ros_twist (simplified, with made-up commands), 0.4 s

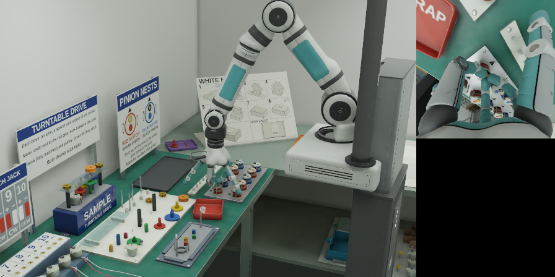R 451 121 39, 0 0 -100, 7 -100 0, 6, tips 0 -10 133, 102 -33 138, 7 9 133, -7 9 133, -103 -34 138. Camera -348 1736 885, 43 -83 -35, -89 -46 0

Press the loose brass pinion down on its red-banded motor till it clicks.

twist: {linear: {x: -0.001, y: 0.001, z: -0.010}, angular: {x: 0.00, y: 0.00, z: 0.00}}
gripper: {position: 0.000}
thumb: {thumb_x: 0.000, thumb_y: 0.003, thumb_z: -0.001}
index: {index_x: 0.000, index_y: 0.000, index_z: 0.000}
middle: {middle_x: -0.003, middle_y: -0.003, middle_z: -0.002}
ring: {ring_x: 0.002, ring_y: -0.003, ring_z: -0.002}
little: {little_x: 0.000, little_y: 0.000, little_z: 0.000}
